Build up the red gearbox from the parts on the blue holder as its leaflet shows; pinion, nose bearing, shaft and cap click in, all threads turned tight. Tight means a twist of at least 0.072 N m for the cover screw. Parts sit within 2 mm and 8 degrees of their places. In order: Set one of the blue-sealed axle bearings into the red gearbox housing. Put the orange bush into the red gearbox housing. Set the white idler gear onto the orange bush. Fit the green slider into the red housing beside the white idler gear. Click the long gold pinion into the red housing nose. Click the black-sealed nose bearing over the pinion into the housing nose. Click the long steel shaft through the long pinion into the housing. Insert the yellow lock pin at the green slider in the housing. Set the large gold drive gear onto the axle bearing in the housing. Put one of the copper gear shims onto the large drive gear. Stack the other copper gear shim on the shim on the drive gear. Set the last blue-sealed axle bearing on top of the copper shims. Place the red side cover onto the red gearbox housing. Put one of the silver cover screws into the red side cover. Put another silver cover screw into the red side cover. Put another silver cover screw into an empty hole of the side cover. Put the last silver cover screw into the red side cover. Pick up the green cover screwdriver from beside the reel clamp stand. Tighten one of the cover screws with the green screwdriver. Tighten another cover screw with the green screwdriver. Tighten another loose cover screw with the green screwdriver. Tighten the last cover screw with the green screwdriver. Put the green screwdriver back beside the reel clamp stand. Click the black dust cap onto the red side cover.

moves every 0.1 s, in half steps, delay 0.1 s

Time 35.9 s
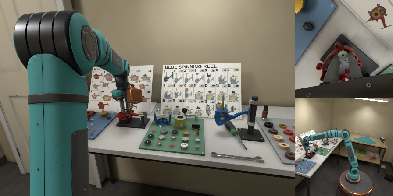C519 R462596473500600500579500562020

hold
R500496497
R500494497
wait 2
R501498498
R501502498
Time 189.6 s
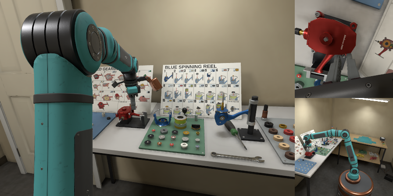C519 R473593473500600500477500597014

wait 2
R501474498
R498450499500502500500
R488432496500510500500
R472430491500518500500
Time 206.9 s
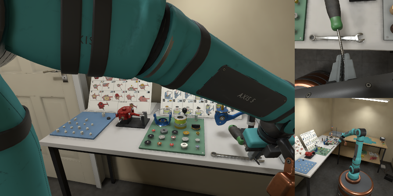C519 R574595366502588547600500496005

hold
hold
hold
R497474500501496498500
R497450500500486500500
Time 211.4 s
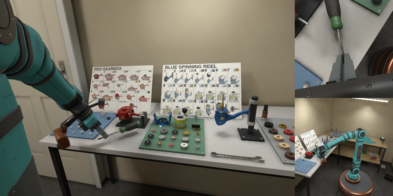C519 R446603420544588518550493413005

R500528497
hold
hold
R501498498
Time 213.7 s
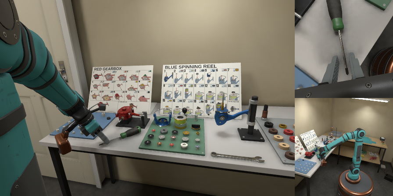C519 R446606420544588518550493414024

R518434509495502514500
R540450521489502527500
R567470537486502535500
R590484550486500535522
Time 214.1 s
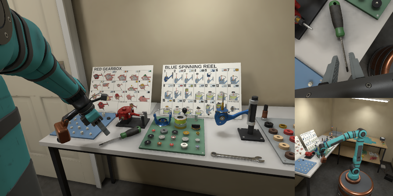C519 R449596421538591516550494414024

R604494561488500531500
R610502563489500530500
R607510561487502533500
R595518554486502535500
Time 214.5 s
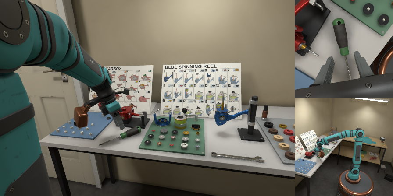C519 R463594430521597509551497414046

R567524537488502531500
R540528521492500524500
R517520508495500514500
hold
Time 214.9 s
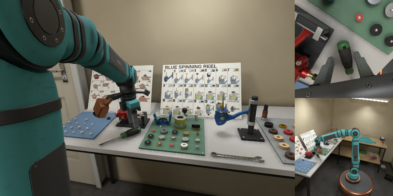C519 R476598437503600501551500414046

hold
hold
hold
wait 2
R501508496
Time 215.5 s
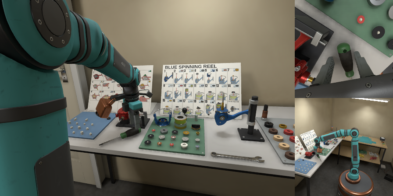C519 R477600437500600500551500414046

R502520494500502500500
R502528494
R501530496
R500530497
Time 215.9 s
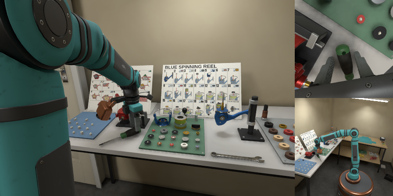C519 R477603437500600500550500413046

R500528497
R500522497
hold
hold
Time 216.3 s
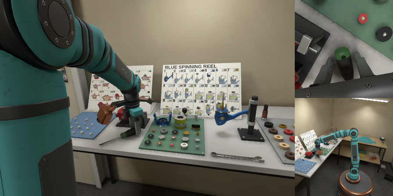C519 R477608436500600500550500413046

hold
R501498498500500500460
R501498498500500500460
R500498497500500500466
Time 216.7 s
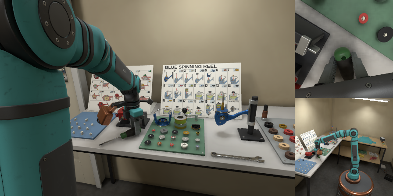C519 R477608436500600500550500413033

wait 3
R500498500
R500496500500502500500
R500480500502506497500
R501462498505512491500
R498436493511530476500
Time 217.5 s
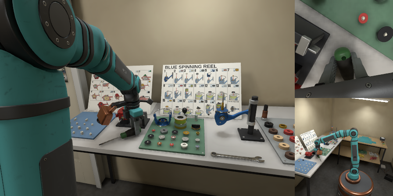C519 R477608437501600500549500413032

R493418487517548462500
R478400476517560452500
R466390466515564448500
R456388458510566445500
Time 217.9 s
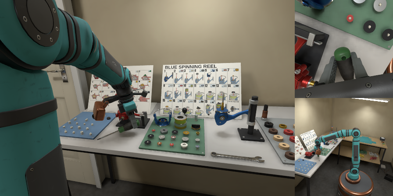C519 R476597435518598504529499404032

R454396454507564445500
R462422460501562447500
R473450466498558450500
R480486480495546464500
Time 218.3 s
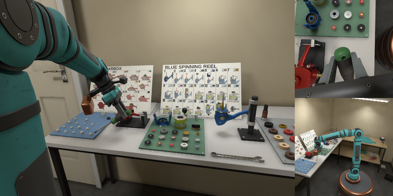C519 R469581428547588497494499400032

R480512490496530476500
R481518495
R480512500500506497500
R474494505504502508500
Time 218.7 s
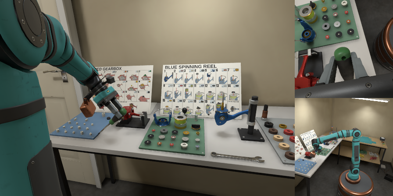C519 R465580426559579484474500404032

R461476510507500521500
R442458516510500536500
R423446521513500548500
R408444524514500557500
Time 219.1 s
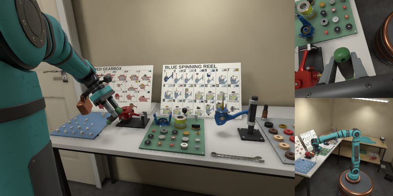C519 R460578428553584485473500404032

R397448528516500561500
R390458531518500562500
R391468529517500559500
R405478525516500551500
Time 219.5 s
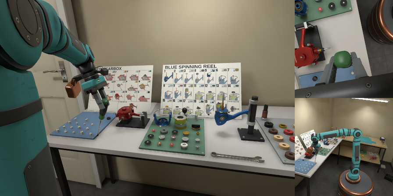C519 R447571432529595491473499404032

R425486518512500540500
R453492512509500527500
R475494506
hold
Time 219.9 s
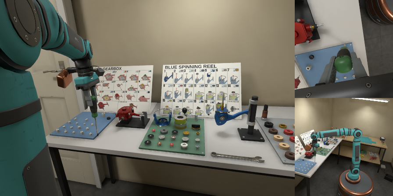C519 R432568436504600499473500404032

hold
hold
hold
R502472497
R507448501
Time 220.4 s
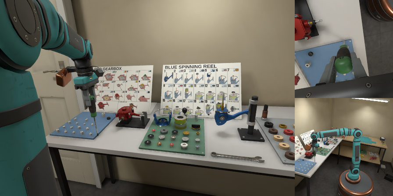C519 R431568436501600499473500404031

R520418513502498504500
R537402531
R554398557500496500500
R565406576498496499500
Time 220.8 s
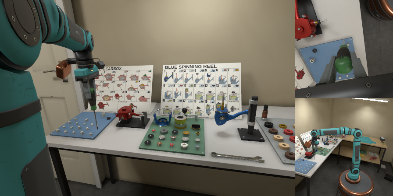C519 R433558438499600500474500404031

R574424591498494499500
R579442597501494498500
R575470589501494498500
R563496572
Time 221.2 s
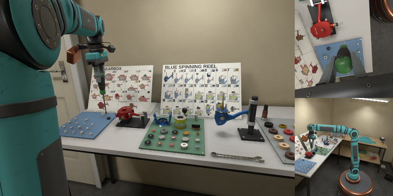C519 R443545452499600500476499403031

R543520546500494500500
R524534524
R511528509
hold
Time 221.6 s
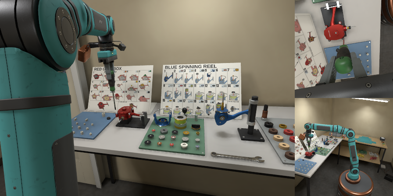C519 R451547461499600500479499402031

hold
hold
R501498498501500498500
hold
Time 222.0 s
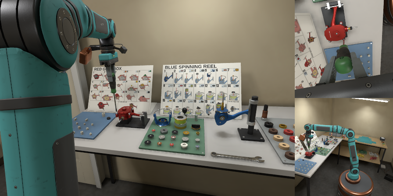C519 R452549462499600500480500402031

hold
R500500497
R500502497
R500504497
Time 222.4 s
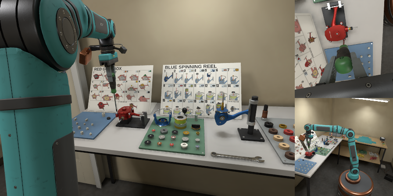C519 R452549462500600500480500402031

R500504497
R501506498
R501506498
hold
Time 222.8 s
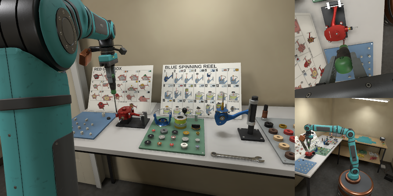C519 R452550462500600500480500402031

hold
hold
R500500497500522500500
R500500497500550500500
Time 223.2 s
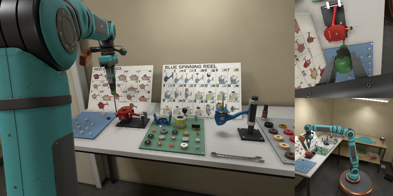C519 R452551462500600500480500402031

R500500497500586500500
R500500497500614500500
R500500497500632500500
R500500497500640500500
